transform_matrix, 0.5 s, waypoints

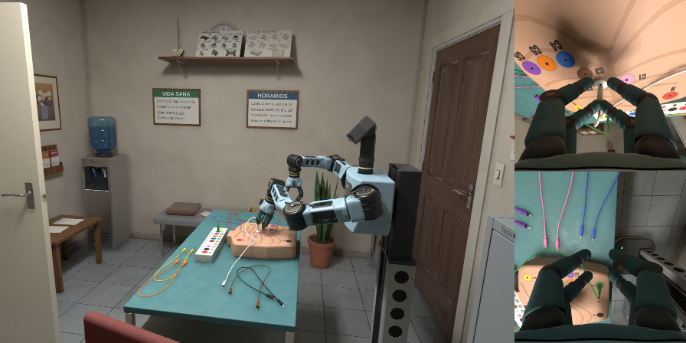R 365 -323 197, 0 -8 -100, -100 0 0, 23, tips 18 -20 131, 19 20 131, -19 20 131, -19 -19 131. L 508 -126 117, 31 -13 -94, 31 95 -3, 18, tips 19 17 131, 19 -17 131, -19 -5 129, -19 5 129. Base. Camera 300 1440 693, 15 -97 -19, -99 -16 2
right matrix: 0.002 -1.000 0.001 0.365 -0.997 -0.002 -0.079 -0.323 0.079 -0.001 -0.997 0.197; gripper: 0.023; thumb: 0.018 -0.020 0.131; index: 0.019 0.020 0.131; middle: -0.019 0.020 0.131; ring: -0.019 -0.019 0.131
left matrix: -0.901 0.308 0.307 0.508 0.280 0.951 -0.131 -0.126 -0.332 -0.032 -0.943 0.117; gripper: 0.018; thumb: 0.019 0.017 0.131; index: 0.019 -0.017 0.131; middle: -0.019 -0.005 0.129; ring: -0.019 0.005 0.129
base: 0.000 0.000 0.000

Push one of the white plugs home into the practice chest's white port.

right matrix: 0.002 -1.000 0.001 0.365 -0.997 -0.002 -0.081 -0.323 0.081 0.000 -0.997 0.197; ring: -0.019 -0.020 0.131
left matrix: -0.901 0.307 0.306 0.511 0.280 0.951 -0.131 -0.126 -0.331 -0.032 -0.943 0.104; gripper: 0.017; thumb: 0.019 0.016 0.131; middle: -0.019 0.005 0.123; ring: -0.019 0.002 0.127
